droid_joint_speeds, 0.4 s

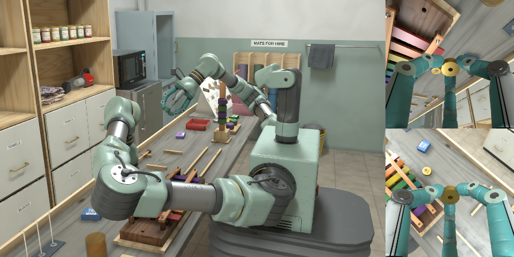R joints 109 65 -68 109 -99 90 -80, 491 -251 299, 53 53 -67, 38 -85 -37, 20, tips 0 -18 145, 17 9 146, -15 9 146. L joints 109 45 -81 111 -112 114 96, 464 174 180, 17 -17 -97, 44 89 -8, 21, tips 0 19 145, 16 -9 146, -16 -8 145. Torso joints 252. Base. Camera -51 1041 665, 31 -90 -30, -95 -32 -1

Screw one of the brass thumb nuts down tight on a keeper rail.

[0.00, 0.00, 0.00, 0.00, 0.00, 0.00, 0.00, 0.96, 0.000, 0.000, 0.000, 0.000, 0.000, 0.000, 0.000, 0.000, 0.000, -0.13, -0.23, -0.01, -0.08, -0.18, 0.29, 1.41, 0.96, 0.000, 0.000, 0.000, 0.000, 0.000, 0.000, 0.000, 0.000, 0.000, 0.000, 0.000, 0.000, 0.000]
